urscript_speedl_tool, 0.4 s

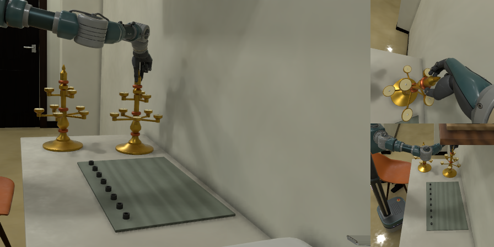R -193 175 1716, -1 100 0, 10 0 100, 36, tips 15 21 125, 24 72 125, 7 72 126, -10 40 66, -22 40 59. Base. Camera 495, 1 20 98, 100 -7 0

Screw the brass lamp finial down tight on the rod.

speedl(in_tool([-0.001, 0.002, 0.003, 0.00, -0.02, -1.37]), a=5)
rq_move(158)
set_thumb([0.000, 0.000, 0.000])
set_index([0.000, 0.000, 0.000])
set_middle([0.000, 0.000, 0.000])
set_ring([0.000, 0.000, 0.000])
set_little([0.002, -0.003, 0.002])
set_base([0.000, 0.000, 0.000])
